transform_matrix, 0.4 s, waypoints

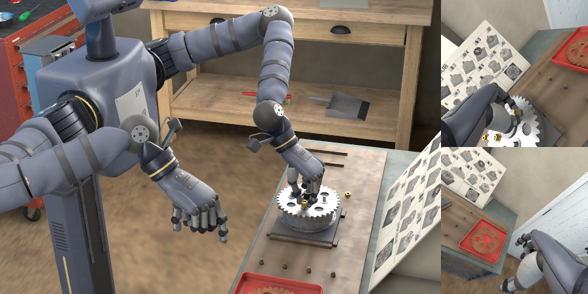R 460 -323 1102, 0 0 -100, 100 0 0, 56, tips 15 -1 125, 15 95 126, 6 44 74, -10 40 65, -22 39 59. L 550 39 970, 0 1 -100, -99 14 0, 1, tips 16 -37 124, 16 -59 125, 7 -45 63, -10 -42 56, -22 -42 51. Base. Camera 939 -1207 1826, -38 79 -48, 91 42 -4
right matrix: 0.001 1.000 0.004 0.460 1.000 -0.001 0.001 -0.323 0.001 0.004 -1.000 1.102; gripper: 0.056; thumb: 0.015 -0.001 0.125; index: 0.015 0.095 0.126; middle: 0.006 0.044 0.074; ring: -0.010 0.040 0.065; little: -0.022 0.039 0.059
left matrix: -0.139 -0.990 -0.002 0.550 -0.990 0.139 0.008 0.039 -0.007 0.003 -1.000 0.970; gripper: 0.001; thumb: 0.016 -0.037 0.124; index: 0.016 -0.059 0.125; middle: 0.007 -0.045 0.063; ring: -0.010 -0.042 0.056; little: -0.022 -0.042 0.051
base: 0.000 0.000 0.000

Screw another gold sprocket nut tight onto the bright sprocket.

right matrix: 0.001 1.000 0.004 0.460 1.000 -0.001 0.000 -0.323 0.000 0.004 -1.000 1.102; index: 0.015 0.096 0.126; middle: 0.006 0.044 0.073; ring: -0.010 0.040 0.066; little: -0.021 0.038 0.059
left matrix: -0.541 -0.841 0.003 0.550 -0.841 0.541 -0.001 0.040 -0.001 -0.003 -1.000 0.971; gripper: 0.000; thumb: 0.016 -0.050 0.120; index: 0.018 -0.045 0.120; middle: 0.007 -0.045 0.062; ring: -0.011 -0.042 0.056
